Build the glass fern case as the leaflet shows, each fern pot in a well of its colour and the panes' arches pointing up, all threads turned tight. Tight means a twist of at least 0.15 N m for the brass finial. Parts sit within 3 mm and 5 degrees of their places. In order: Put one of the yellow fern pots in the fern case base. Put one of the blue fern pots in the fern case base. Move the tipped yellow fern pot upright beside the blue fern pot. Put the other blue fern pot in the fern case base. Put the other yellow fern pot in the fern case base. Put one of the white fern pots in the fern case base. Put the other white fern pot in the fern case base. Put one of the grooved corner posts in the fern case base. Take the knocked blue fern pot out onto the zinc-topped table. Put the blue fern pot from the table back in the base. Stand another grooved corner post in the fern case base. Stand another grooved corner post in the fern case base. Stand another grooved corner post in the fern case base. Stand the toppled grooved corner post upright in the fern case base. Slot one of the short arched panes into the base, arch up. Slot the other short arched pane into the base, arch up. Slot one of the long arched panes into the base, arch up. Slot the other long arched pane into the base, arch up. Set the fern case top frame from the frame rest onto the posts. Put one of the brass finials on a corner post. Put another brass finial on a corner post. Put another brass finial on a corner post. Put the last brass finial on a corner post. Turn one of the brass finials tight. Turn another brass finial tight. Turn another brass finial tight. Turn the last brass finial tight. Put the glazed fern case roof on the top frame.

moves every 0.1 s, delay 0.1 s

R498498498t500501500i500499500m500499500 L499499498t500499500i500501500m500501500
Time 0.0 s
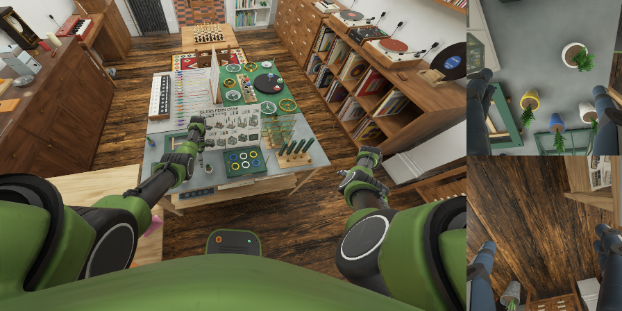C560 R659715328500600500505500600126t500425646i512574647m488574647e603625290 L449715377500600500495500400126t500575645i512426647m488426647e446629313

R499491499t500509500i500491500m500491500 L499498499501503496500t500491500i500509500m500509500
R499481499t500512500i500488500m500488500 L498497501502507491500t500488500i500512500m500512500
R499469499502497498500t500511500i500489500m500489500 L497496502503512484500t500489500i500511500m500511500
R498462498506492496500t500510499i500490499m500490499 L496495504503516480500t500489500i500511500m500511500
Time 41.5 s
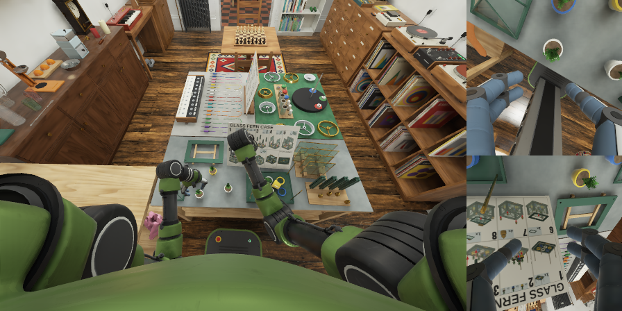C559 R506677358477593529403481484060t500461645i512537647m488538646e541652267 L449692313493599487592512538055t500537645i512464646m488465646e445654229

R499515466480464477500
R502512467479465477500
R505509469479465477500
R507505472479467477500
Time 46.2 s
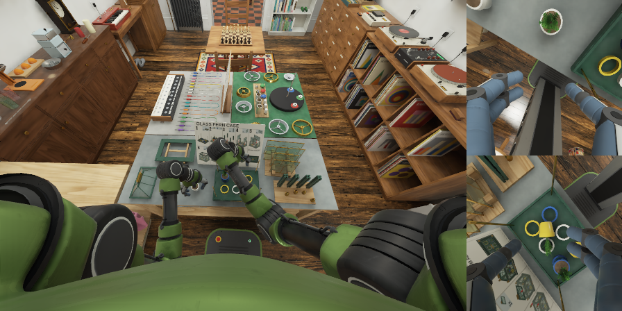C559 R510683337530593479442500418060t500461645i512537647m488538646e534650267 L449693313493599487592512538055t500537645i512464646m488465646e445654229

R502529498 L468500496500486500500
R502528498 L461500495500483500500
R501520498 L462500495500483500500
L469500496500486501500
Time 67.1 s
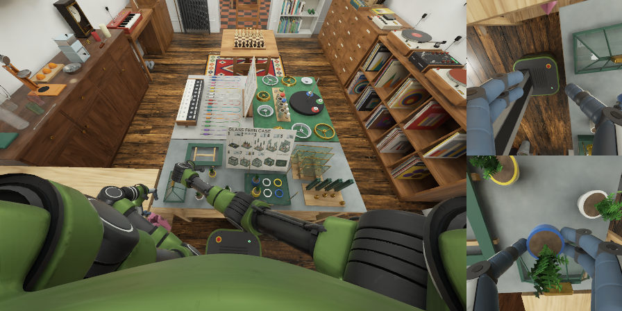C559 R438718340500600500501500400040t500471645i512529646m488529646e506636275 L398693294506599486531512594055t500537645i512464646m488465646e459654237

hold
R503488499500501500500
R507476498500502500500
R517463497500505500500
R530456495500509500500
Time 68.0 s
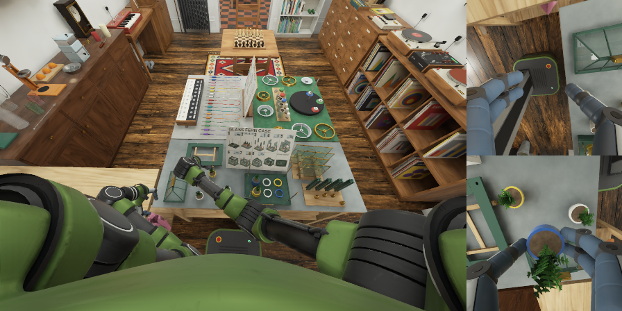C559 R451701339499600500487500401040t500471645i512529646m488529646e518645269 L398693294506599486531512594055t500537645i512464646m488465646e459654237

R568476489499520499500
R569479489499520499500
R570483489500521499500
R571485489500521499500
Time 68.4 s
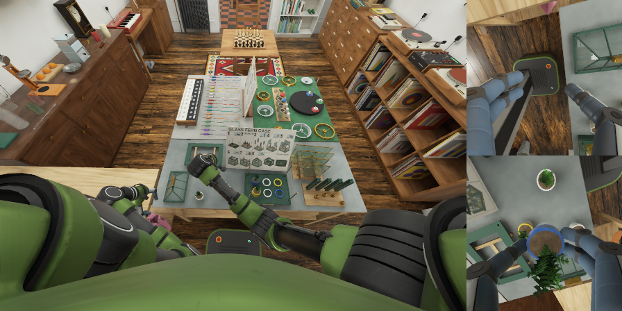C559 R472692335499600500466500406040t500471645i512529646m488529646e531651262 L398693294506599486531512594055t500537645i512464646m488465646e459654237

R572488489500521499500
R573490489499521499500
R573493489499521499500
R573495489500521499500
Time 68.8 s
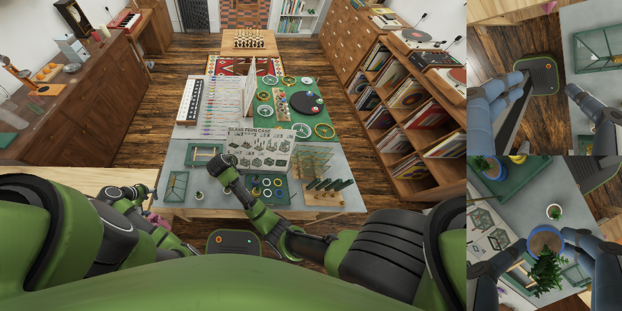C559 R495688332499600500445500417040t500471645i512529646m488529646e542654255 L398693294506599486531512594055t500537645i512464646m488465646e459654237

R572498488500522499500
R572500488500522499500
R572503488500522499500
R572506489500521499500
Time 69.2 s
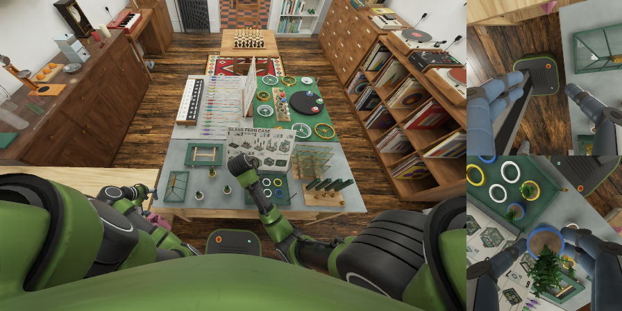C559 R519687329499600500426499433040t500471645i512529646m488529646e551656247 L398693294506599486531512594055t500537645i512464646m488465646e459654237

R571511489500521499500
R570516489500520499500
R568522489500520499500
R565529489500519499500
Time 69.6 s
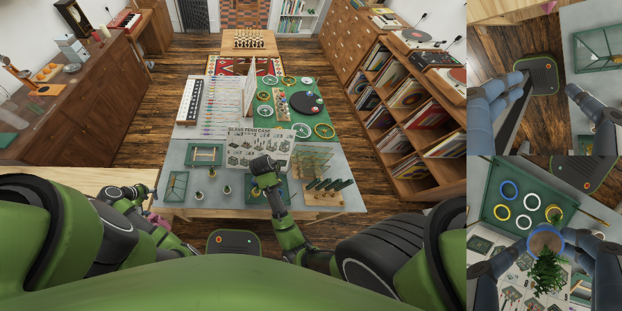C559 R542690325499600500412499452040t500471645i512529646m488529646e555656238 L398693294506599486531512594055t500537645i512464646m488465646e459654237

R558539490500517499500
R550548492500515499500
R537554494500511499500
R525554496501508499500
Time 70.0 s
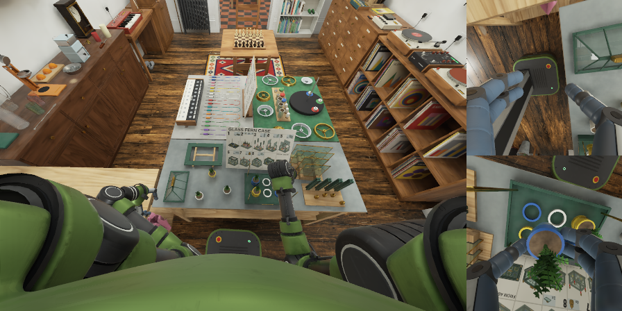C559 R562701322499600499404499471040t500471645i512529646m488529646e554655232 L398693294506599486531512594055t500537645i512464646m488465646e459654237

R513547497
R506536498
R502521498
R501510499
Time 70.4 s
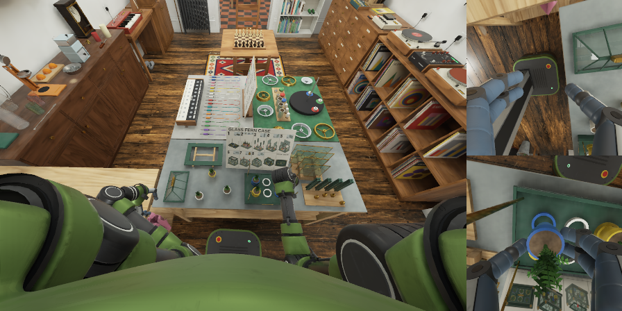C559 R568716321499600500403499477040t500471645i512529646m488529646e554655232 L398693294505599486531512594055t500537645i512464646m488465646e459654237

hold
hold
hold
R500506501499500500500
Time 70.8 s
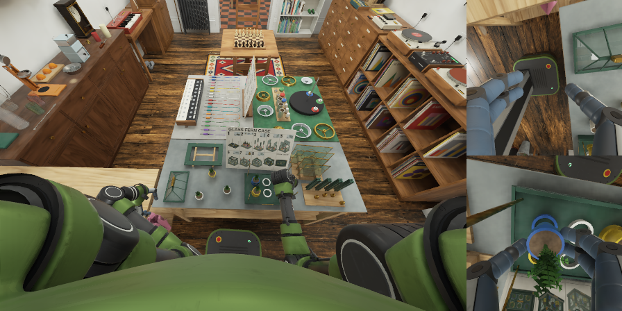C559 R569720321500600500403500478040t500471645i512529646m488529646e554655232 L398693294505599486531512594055t500537645i512464646m488465646e459654237

R500514502498500499500
R500518502
R500518502498500500500
R500516501499500500500
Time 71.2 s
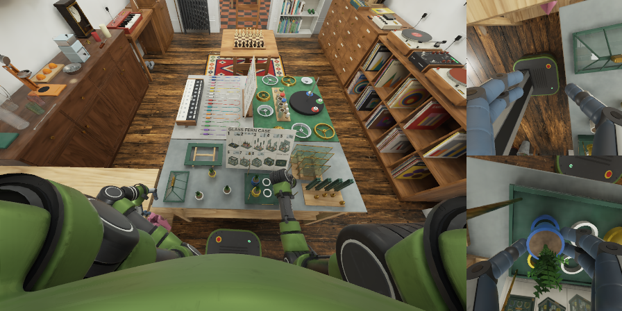C559 R569725322500600498403500478040t500471645i512529646m488529646e554656234 L398693294505599486531512594055t500537645i512464646m488465646e459654237

R500514500
R500509499
hold
hold
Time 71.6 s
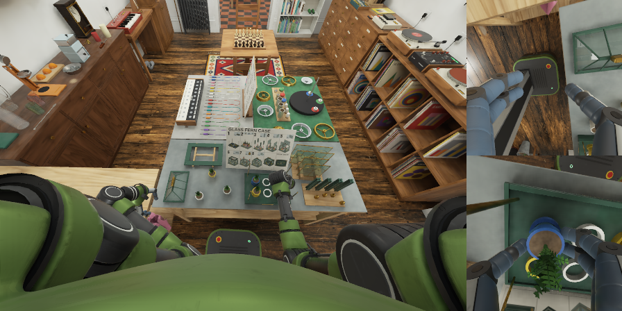C559 R569729322500600497403500478040t500471645i512529646m488529646e554656235 L398693294505599486531512594055t500537645i512464646m488465646e459654237

hold
Rt500507498i500493498m500494499
Rt500502500i500498500m500498500
Rt500499500i500501500m500501500
Rt500498500i500502500m500502500
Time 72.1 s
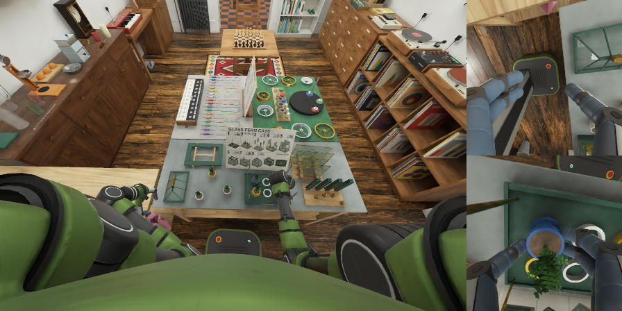C559 R569729322500600497403500478042t500471645i512529646m488529646e554656235 L398693294505599486531512594055t500537645i512464646m488465646e459654237

R500499499t500497500i500503500m500503500
R500497499t500496500i500504500m500504500
R500490499t500491500i500509500m500509500
R500481499t500491500
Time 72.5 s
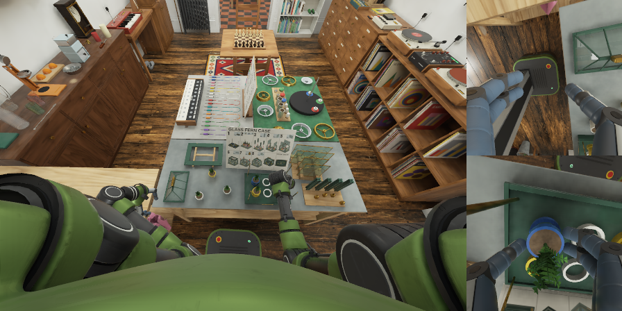C559 R569729323500600497403500478049t500467645i512533646m488532646e554656235 L398693294505599486531512594055t500537645i512464646m488465646e459654237

R500466499
R498455501500499500500
R490448509500495500500
R480449518500490500500
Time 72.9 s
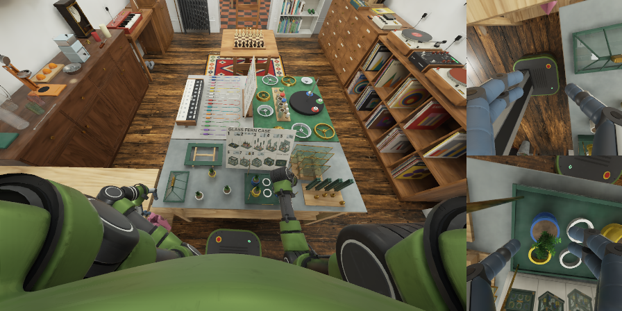C559 R568718323500600498403500477063t500459645i512540646m488539646e554656234 L398693294505599486531512594055t500537645i512464646m488465646e459654237

R465458530500483500500
R454470537499477501500
R445482540499473501500
R441489540500471501500
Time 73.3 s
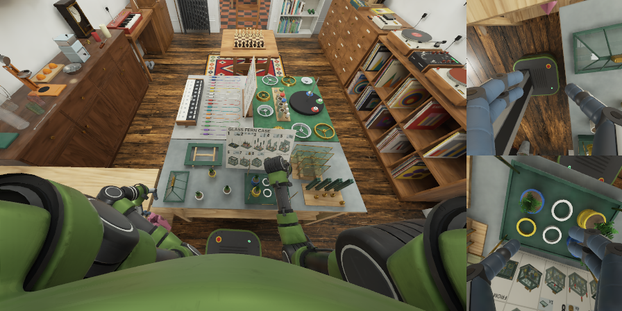C559 R559705331501600498408500462063t500459645i512540646m488539646e554656240 L398693294505599486531512594055t500537645i512464646m488465646e459654237

R438493537501471501500
R436496533501470501500
R434498530501470501500
R433499527501469502500
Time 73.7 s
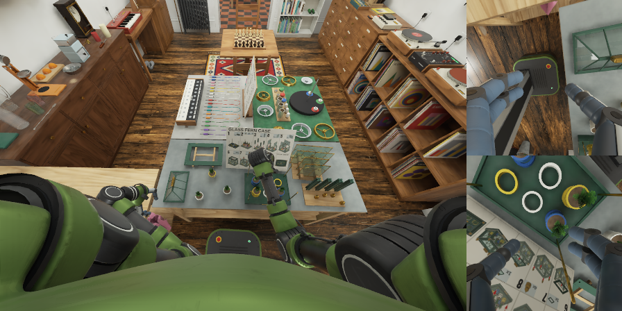C559 R536702345502600498428500430063t500459645i512540646m488539646e551655251 L398693294505599486531512594055t500537645i512464646m488465646e459654237

R431501524501470502500
R431502521500470502500
R430503518500470501500
R429504515501470501500
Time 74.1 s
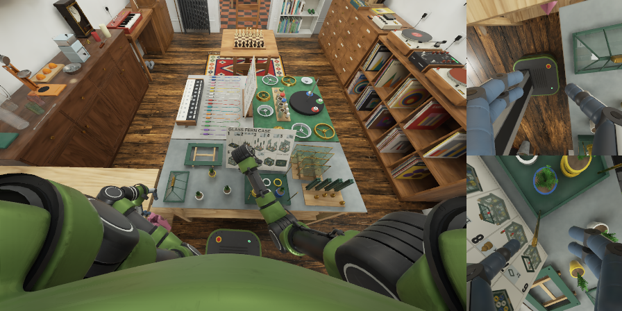C559 R514703353501600498456499410063t500459645i512540646m488539646e545654260 L398693294505599486531512594055t500537645i512464646m488465646e459654237

R428505511501470502500
R428507507501470502500
R428508503501470502500
R429509500501471502500
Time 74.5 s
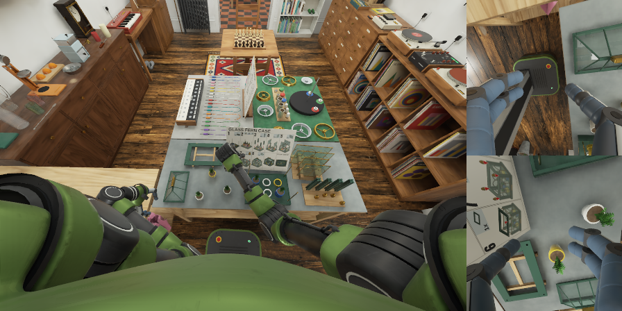C559 R490705357501600499490499401063t500459645i512540646m488539646e537651268 L398693294505599486531512594055t500537645i512464646m488465646e459654237

R432511497501473502500
R439514494500476502500
R456519493500483501500
R475521495500490501500
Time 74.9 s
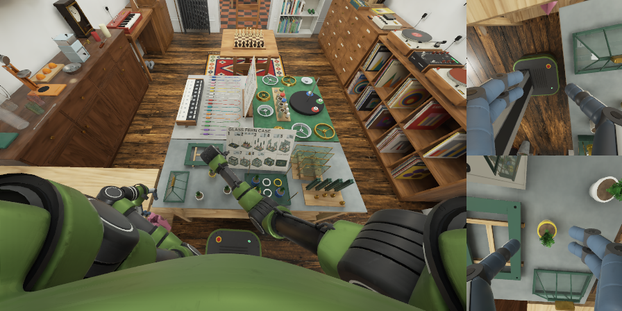C559 R467709357501600499520499402064t500459645i512540646m488539646e528647273 L398693294505599486531512594055t500537645i512464646m488465646e459654237

R490517497
hold
hold
hold
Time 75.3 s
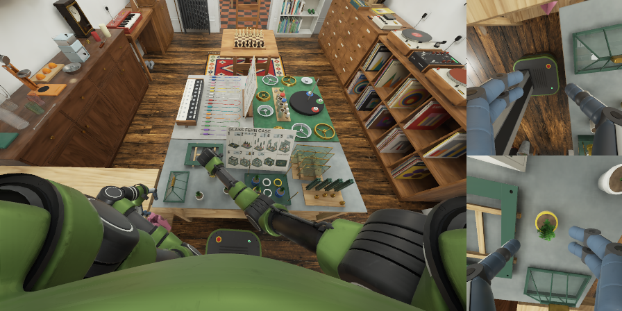C559 R463714356500600499526499403064t500459645i512540646m488539646e524645275 L398693294506599486531512594055t500537645i512464646m488465646e459654237

hold
hold
R501507497
R501517495
R502529495
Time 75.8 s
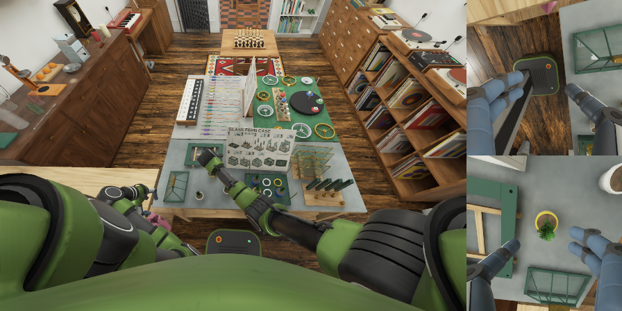C559 R463715356500600499526499403064t500459645i512540646m488539646e524645275 L398693294506599486531512594055t500537645i512464646m488465646e459654237

R501537496
R501539498
R501538498
R501532498
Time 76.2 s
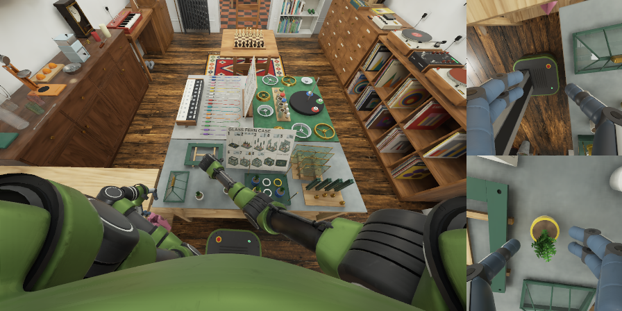C559 R463727355500600499526499403064t500459645i512540646m488539646e522643277 L398693294506599486531512594055t500537645i512464646m488465646e459654237

R501524498501499501500
R501514498
R501506499
R501501499500500500500
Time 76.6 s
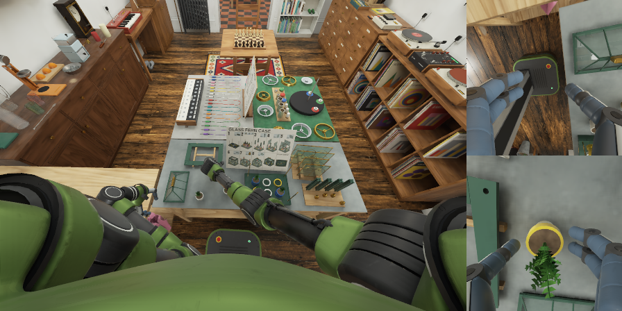C559 R463735354500600500527500404064t500459645i512540646m488539646e520641280 L398693293506599486531512594055t500537645i512464646m488465646e459654237

hold
hold
hold
Rt500508500i500492500m500492500
Rt500512500i500488500m500488500
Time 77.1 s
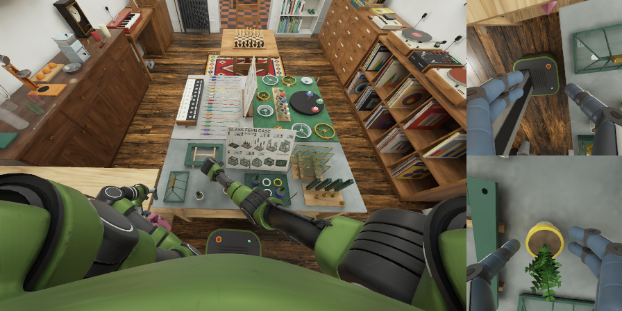C559 R463735355500600500527500404063t500459645i512540646m488539646e519641280 L398693294506599486531512594055t500537645i512464646m488465646e459654237

Rt500512500i500488500m500488500
Rt500512500i500488500m500489500
Rt500502500i500498500m500499500
Rt500505499i500497499m500497499
Rt500509497i500494498m500494498
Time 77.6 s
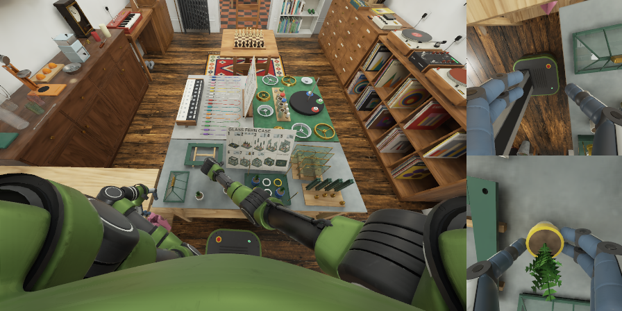C559 R463735355500600500527500404042t500470646i512529647m488529647e519641280 L398693294506599486531512594055t500537645i512464646m488465646e459654237

Rt500510497i500493498m500493498
Rt500511497i500491498m500491498
hold
Rt500510498i500490498
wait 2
R502491499
R504483497500501500500
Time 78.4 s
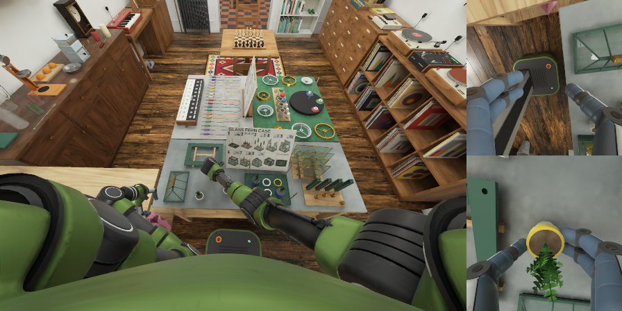C559 R463735355500600500527500404040t500471645i512529646m488528646e519641280 L398693294506599486531512594055t500537645i512464646m488465646e459654237

R511473492500505500500
R520467486500509500500
R532463478500515500500
R542462474500519500500
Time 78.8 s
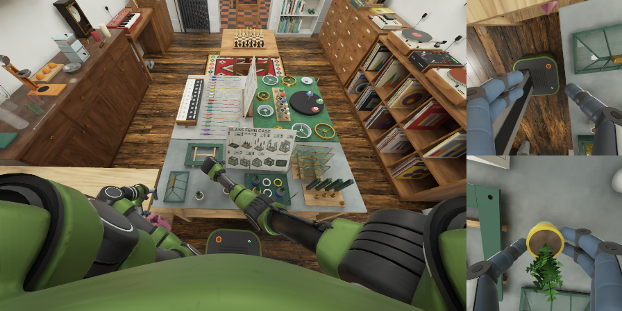C559 R465728353500600500522500403040t500471645i512529646m488528646e525645274 L398693293506599486531512594055t500537645i512464646m488465646e459654236

R550463472500522500500
R554465473500524500500
R557468475500525499500
R559470477500526499500
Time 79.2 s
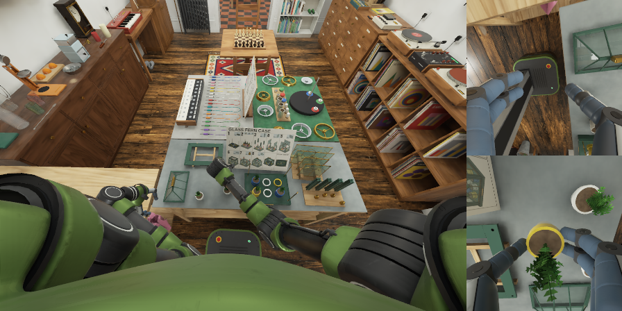C559 R480716345499600500500500400040t500471645i512529646m488528646e537652262 L398693294506599486531512594055t500537645i512464646m488465646e459654237

R561472479499527499500
R562473481499528499500
R564475484499528499500
R565477487500528499500
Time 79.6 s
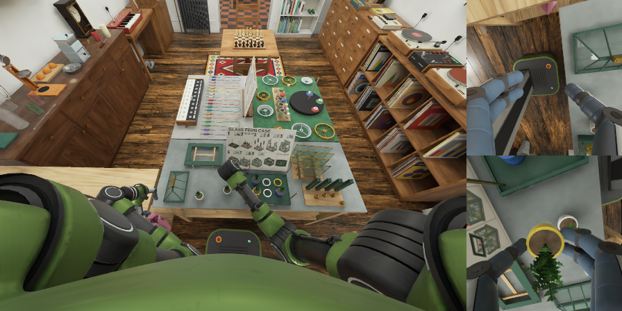C559 R499706337499600500470500405040t500471645i512529646m488528646e546655252 L398693294506599486531512594055t500537645i512464646m488465646e459654237

R566479490500528499500
R567481492500529499500
R568483495500529499500
R569487498499529499500
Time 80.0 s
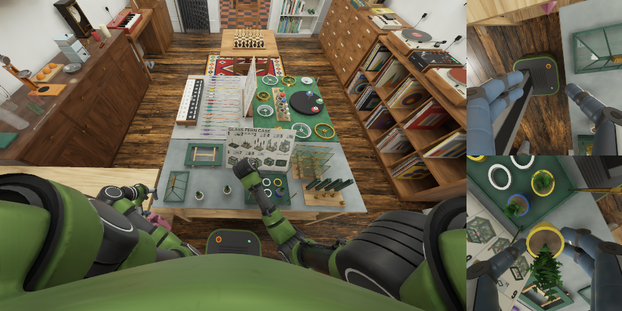C559 R518700334499600500445500417040t500471645i512529646m488528646e552656245 L398693294506599486531512594055t500537645i512464646m488465646e459654237

R569491502500529499500
R569497505499529499500
R568505508500529499500
R566514511500527499500
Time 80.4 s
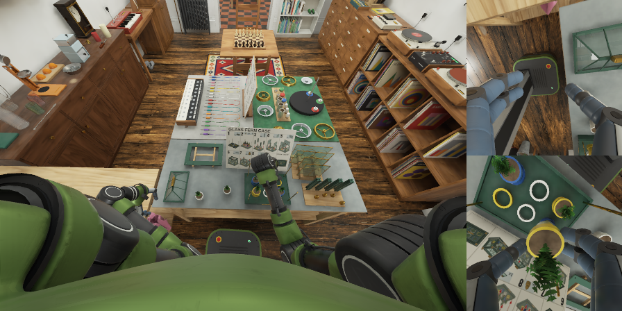C559 R543696334499600500418499442040t500471645i512529646m488528646e553656243 L398693294506599486531512594055t500537645i512464646m488465646e459654237

R559527512500524499500
R551538513500521499500
R537547510500515499500
R525549507500510499500
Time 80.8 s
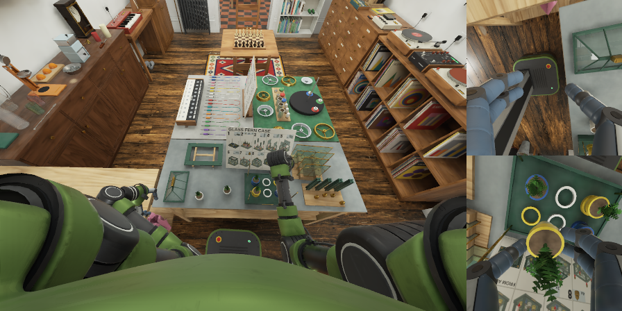C559 R561701337499600500406499465040t500471645i512529646m488528646e553656247 L398693294506599486531512594055t500537645i512464646m488465646e459654237

R513543503
R506534501
R502520500
hold
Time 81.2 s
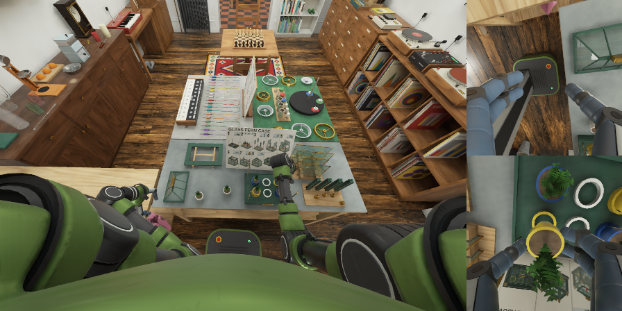C559 R569718340499600499403499476040t500471645i512529646m488528646e553656250 L398693294505599486531512594055t500537645i512464646m488465646e459654237

hold
hold
R500507500
R500514500499500500500
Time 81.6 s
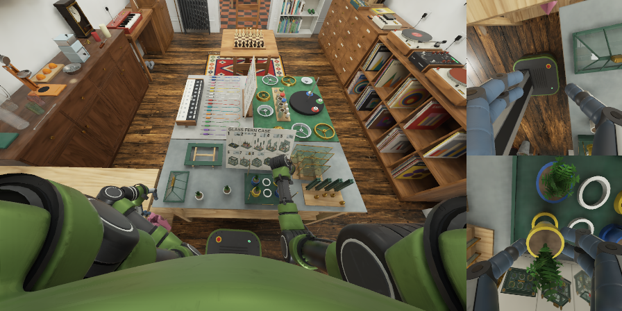C559 R569720340499600500403499476040t500471645i512529646m488528646e553656250 L398693294505599486531512594055t500537645i512464646m488465646e459654237

R500519500
R500518500499500500500
R500516499
R500514499
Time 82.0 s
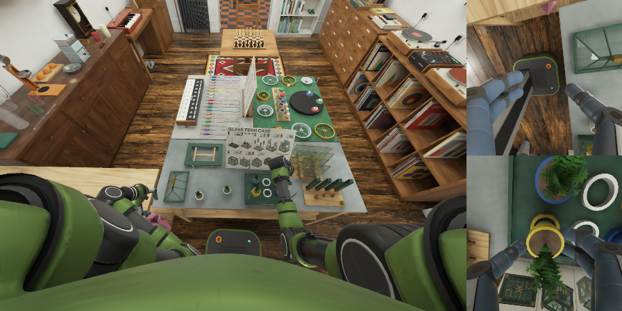C559 R569725340499600498403499476040t500471645i512529646m488528646e553655252 L398693294505599486531512594055t500537645i512464646m488465646e459654237

R500509499
hold
hold
hold
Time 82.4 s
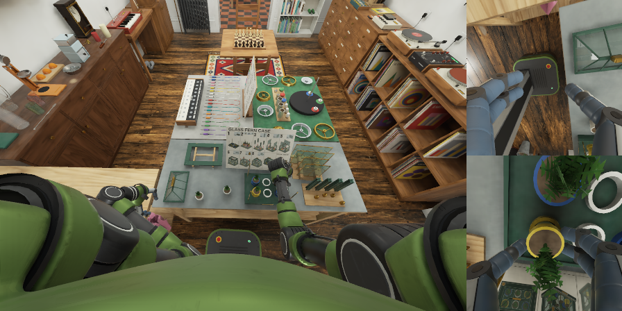C559 R569729340499600498403499476040t500471645i512529646m488528646e553655253 L398693294505599486531512594055t500537645i512464646m488465646e459654237

Rt500505499i500495499m500496499
R500499499t500501500i500499500m500499500
Rt500498500i500502500m500502500
R500500499t500497500i500503500m500503500
R500500499t500496500i500504500m500504500
R500498499t500492500i500508500m500508500
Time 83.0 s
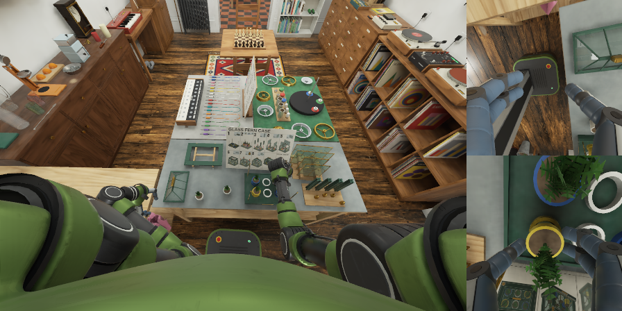C559 R569729340499600498403499476045t500468645i512531647m488530646e553655253 L398693294505599486531512594055t500537645i512464646m488465646e459654237

R500491499t500491500i500508500m500509500
R500482499
R500469499
R500457498i500502500
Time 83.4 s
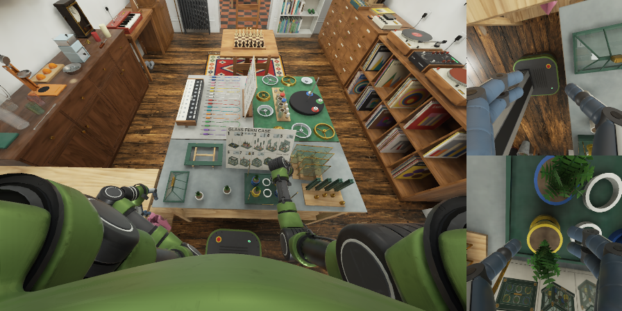C559 R569727340499600498403499476061t500460645i512538647m488538646e553655252 L398693294505599486531512594055t500537645i512464646m488465646e459654237

R498447494499499500500
R495441488499497500500
R488443476500493500500
R482448464500489500500
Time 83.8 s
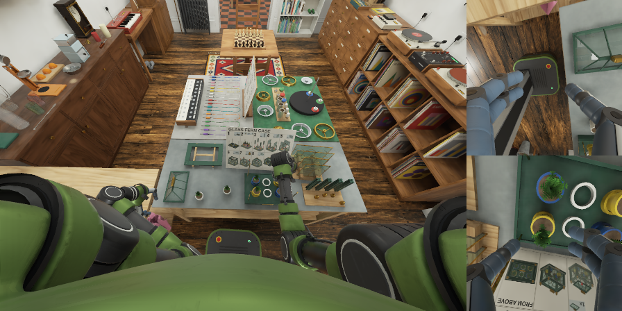C559 R568709338499600498403499475064t500459645i512540647m488539646e553656249 L398693294505599486531512594055t500537645i512464646m488465646e459654237

R474458454500485500500
R468465450500482500500
R461472449500479500500
R456477451499476501500
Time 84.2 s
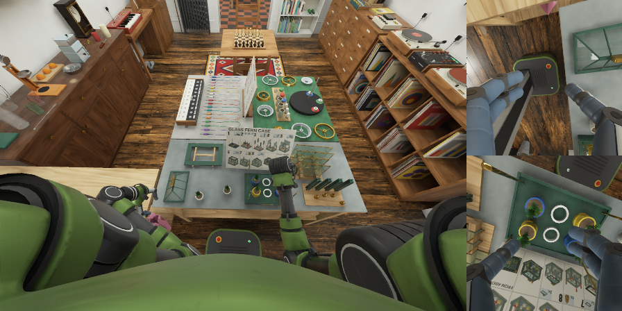C559 R561696326500600499408500461064t500459645i512540647m488539646e554656236 L398693294505599486531512594055t500537645i512464646m488465646e459654237

R450482456499473501500
R445487461500471501500
R440491469500470501500
R436495478500469501500
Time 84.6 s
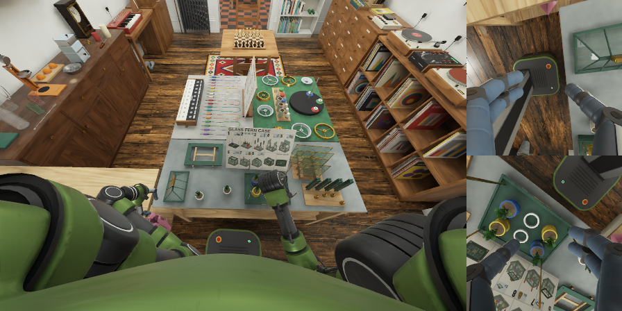C559 R545689312501600499423500436064t500459645i512540647m488539646e561654223 L398693294505599486531512594055t500537645i512464646m488465646e459654237

R433499490500468501500
R431504500500468501500
R432509510500469501500
R434512518500471501500
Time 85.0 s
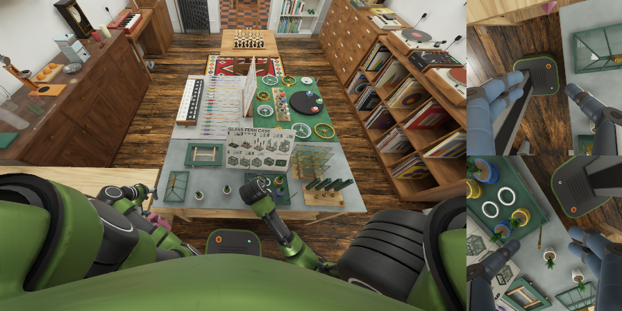C559 R521688307501600500454500411064t500459645i512540647m488539646e566654226 L398693294505599486531512594055t500537645i512464646m488465646e459654237

R438516526500474502500
R441521532500476502500
R447527536500479502500
R453533537500481501500
